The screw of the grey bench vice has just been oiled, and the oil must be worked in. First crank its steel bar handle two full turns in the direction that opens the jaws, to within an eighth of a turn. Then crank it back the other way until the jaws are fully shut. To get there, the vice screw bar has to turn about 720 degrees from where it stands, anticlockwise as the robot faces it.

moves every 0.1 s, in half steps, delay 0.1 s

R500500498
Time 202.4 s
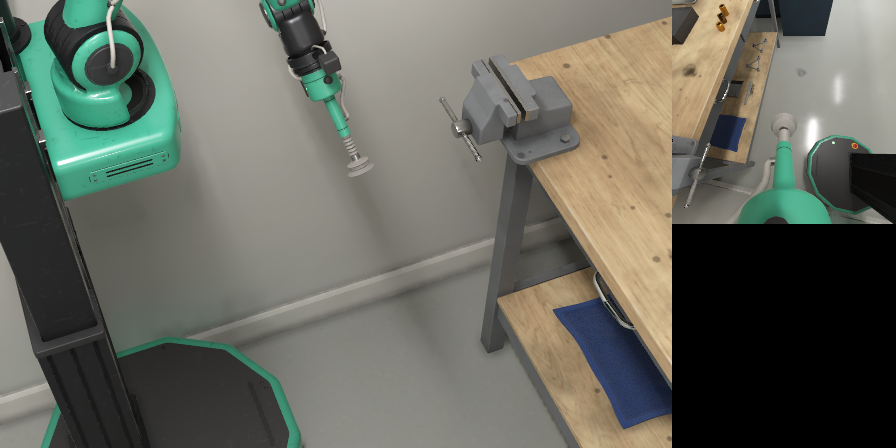C551 R501820537538578451417506445040e453691558

R504500501508506502500
R511502508520516504500
R518504514527522506500
R520506521532522505500
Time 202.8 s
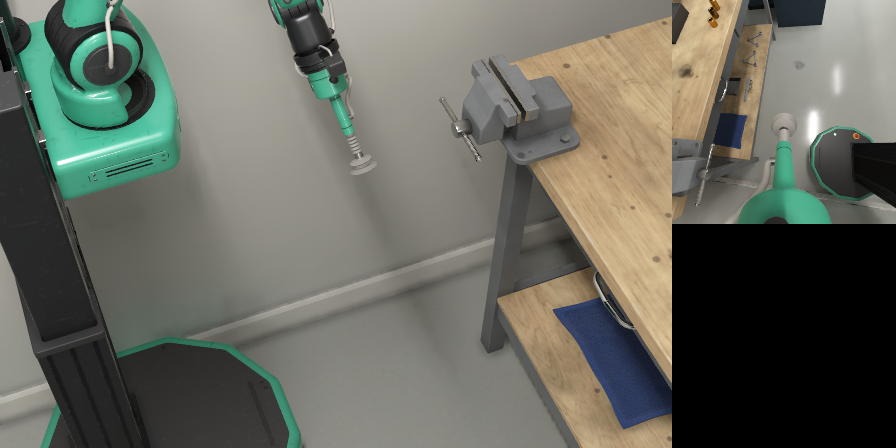C551 R503821538534583455413509452040e453690556

R521508525535518501500
R523508529537516499500
R522510531537514497500
R526510532538512496500
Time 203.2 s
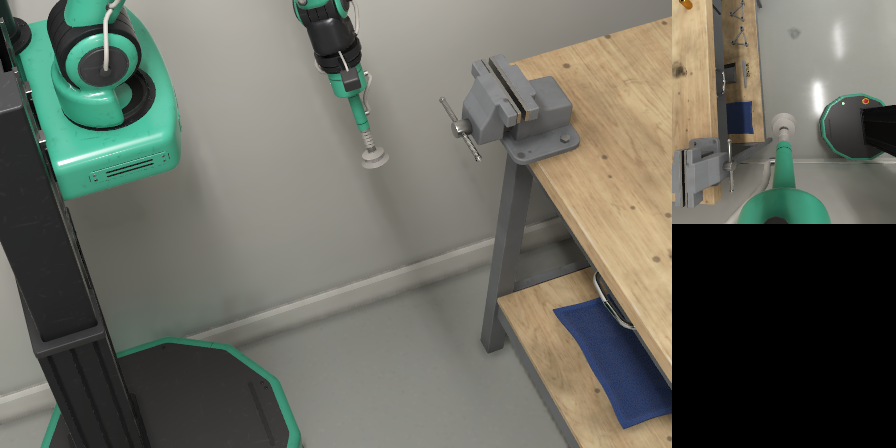C551 R507823544528592473407518468040e454688551

R526512532538512494500
R526512530537512491500
R525512530535510489500
R523512529533510488500
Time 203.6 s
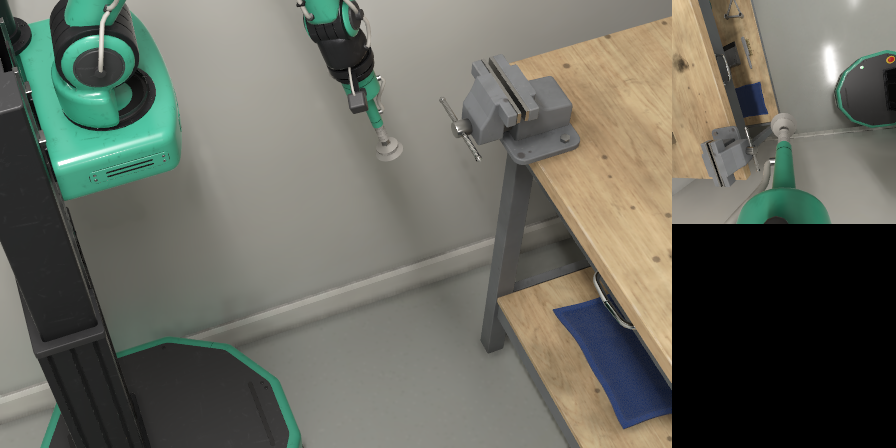C551 R513826551531595495406530482040e456689546

R521512527533510488500
R519512524531510486500
R519512524531510486500
R517514526533512486500
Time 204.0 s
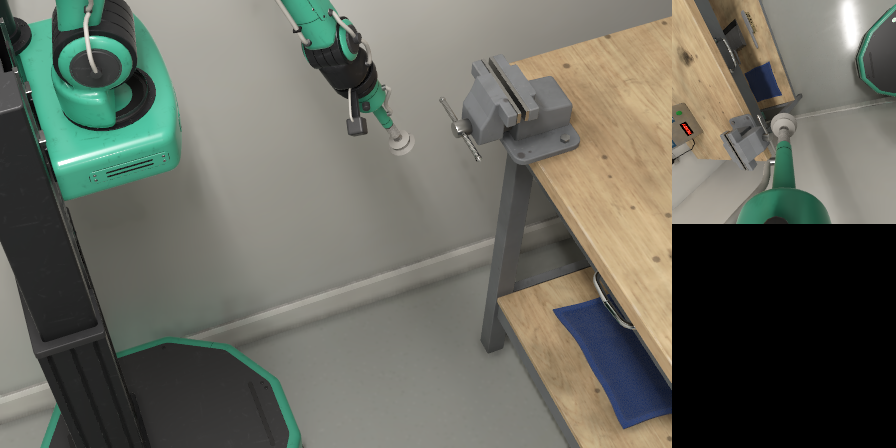C551 R518828557540590514409541498040e452696541

R517514528533514486500
R517514528534516485500e492542490
R515514528534516485500
R516514524531518486500e515536497
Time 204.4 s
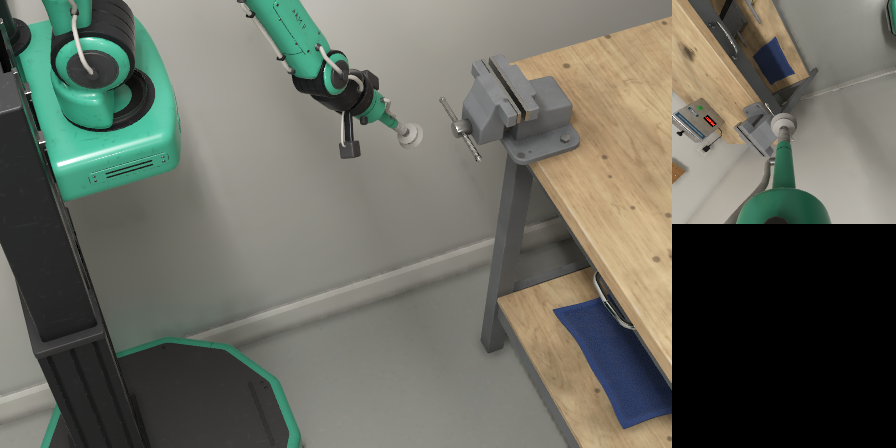C551 R522831564552580530414548518040e448706539

R517510524531518486500
R516512524533518486500
R516510524533518486500
R517510524531518486500e531542508
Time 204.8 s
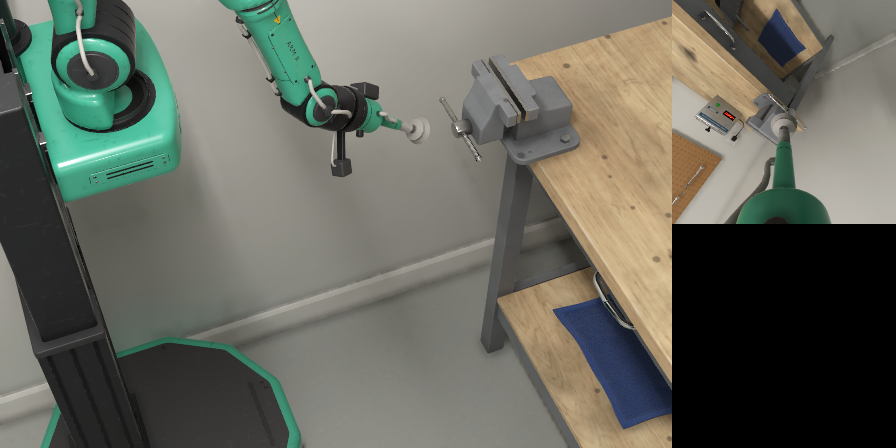C551 R525834569563566540423549541040e451714539

R520508522531518486500
R520510522532518484500
R522510521532518484500e535558519
R522512521532518484500
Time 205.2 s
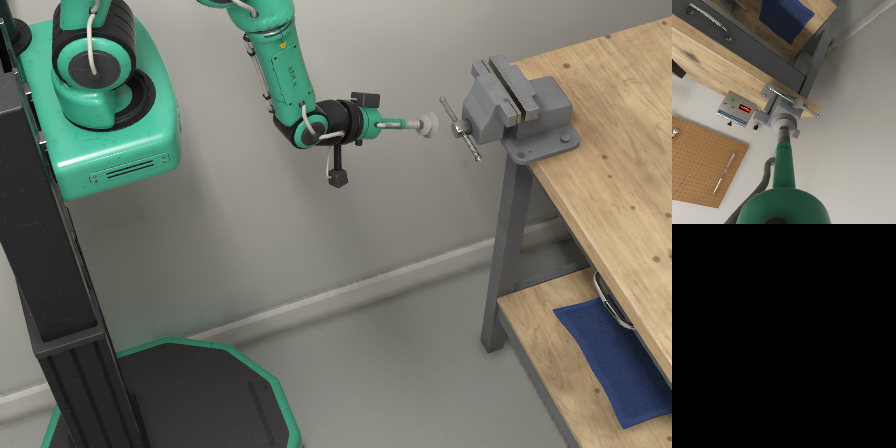C551 R529836575575549544435545561040e457724541

R524512521532518482500
R522512523531516480500
R520510522531516480500
R517510524529516479500
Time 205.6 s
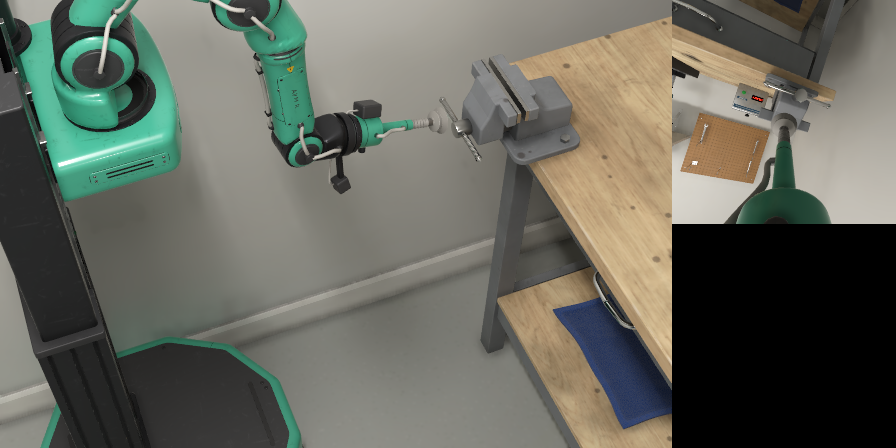C551 R535839580586529543449537578040e462738546

R513510525529514477500
R509510524528512475500
R504508521525510477500
R500504512515506487500
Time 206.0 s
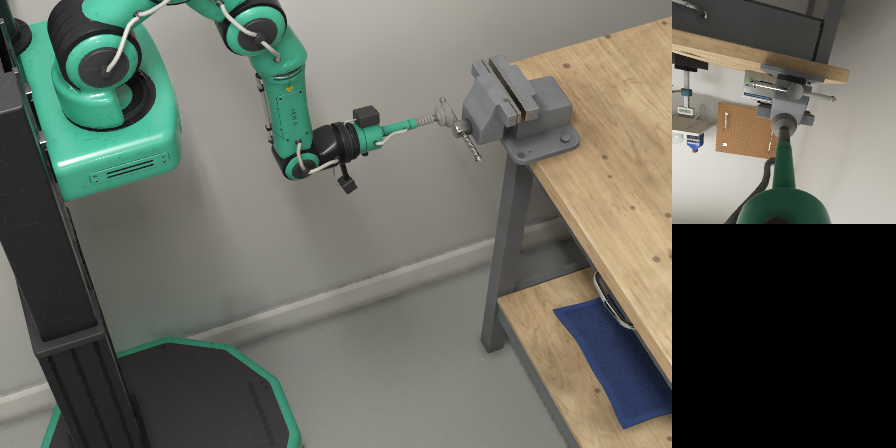C551 R538841585592505538462527589040e462756553

hold
hold
R499498496500500500500
R502498500
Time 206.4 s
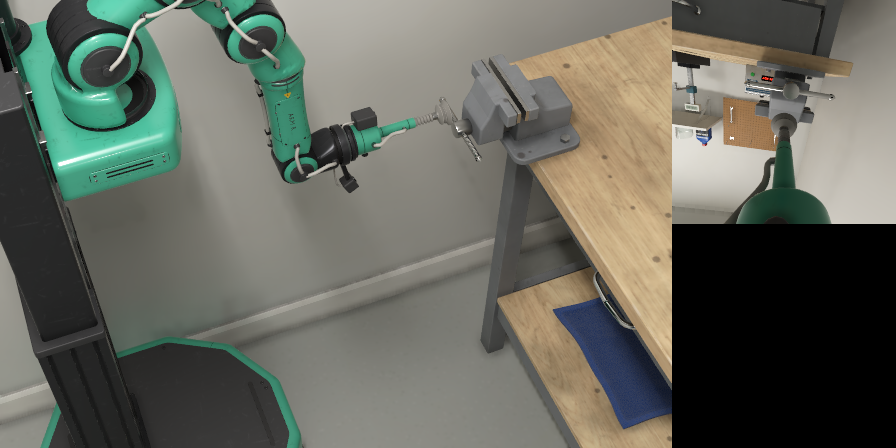C551 R537842586593500536465524590040e461763556

R516494510
R529492520
R532496535
R523506548
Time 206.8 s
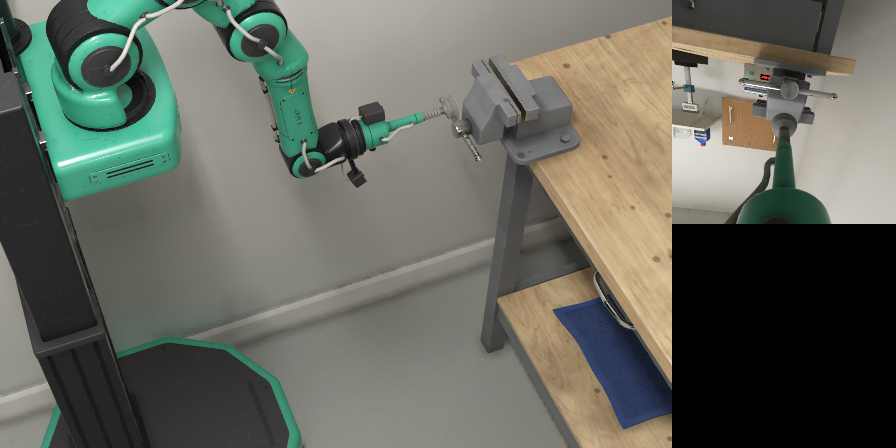C551 R542841590593500536465524590040e462763557

R505520554
R489536555
R482562545
R486580528
